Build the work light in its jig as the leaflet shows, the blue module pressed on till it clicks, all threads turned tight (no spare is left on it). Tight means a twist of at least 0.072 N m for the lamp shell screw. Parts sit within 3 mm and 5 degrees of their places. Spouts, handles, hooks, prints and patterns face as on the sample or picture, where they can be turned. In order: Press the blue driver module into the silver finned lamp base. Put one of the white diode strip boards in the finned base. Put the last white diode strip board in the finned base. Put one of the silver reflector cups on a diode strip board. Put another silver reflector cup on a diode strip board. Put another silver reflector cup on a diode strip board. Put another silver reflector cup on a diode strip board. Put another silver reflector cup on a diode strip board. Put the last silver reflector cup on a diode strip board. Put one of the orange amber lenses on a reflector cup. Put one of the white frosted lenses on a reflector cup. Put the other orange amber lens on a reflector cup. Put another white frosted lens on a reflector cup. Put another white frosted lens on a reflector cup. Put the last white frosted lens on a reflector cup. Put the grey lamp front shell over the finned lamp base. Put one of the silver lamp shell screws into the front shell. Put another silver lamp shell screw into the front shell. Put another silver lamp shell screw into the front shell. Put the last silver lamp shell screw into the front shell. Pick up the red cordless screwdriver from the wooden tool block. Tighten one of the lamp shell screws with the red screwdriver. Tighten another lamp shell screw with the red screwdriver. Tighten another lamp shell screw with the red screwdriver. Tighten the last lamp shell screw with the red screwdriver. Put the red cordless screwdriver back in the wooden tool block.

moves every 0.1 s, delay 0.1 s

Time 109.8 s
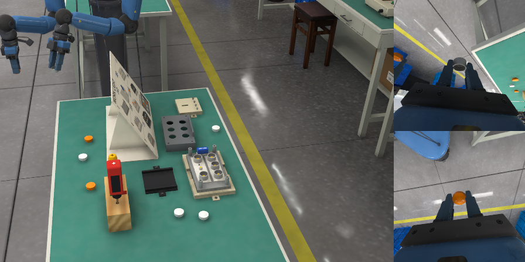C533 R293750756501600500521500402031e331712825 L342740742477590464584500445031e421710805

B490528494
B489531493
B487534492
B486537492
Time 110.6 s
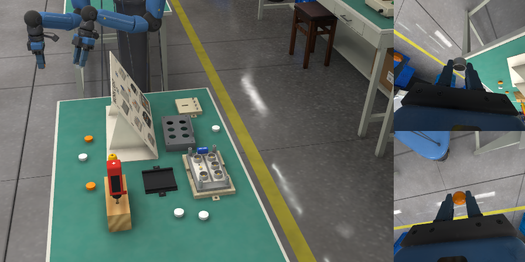C533 R321749770501600500516500401031e364712837 L369739754475590465581500441031e453710813

B481550489
B481551489
B481552488
B480553488
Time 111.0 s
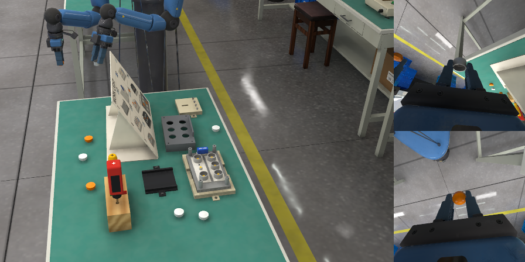C533 R342749779501600500513500401031e387712845 L389739761474590466579500439031e475710818

B480554488
B480553489
B480553489
B480552489
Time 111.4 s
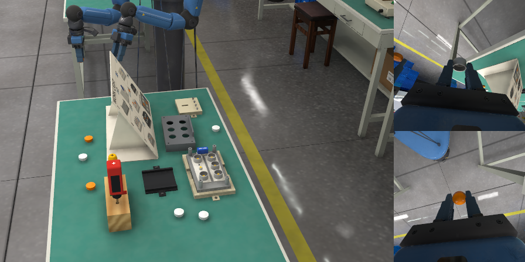C533 R365749788501600500509500400031e412712852 L411739769473590467577500436031e499710822

B481552488
B482550489
L500500500 B482548489
B482546490
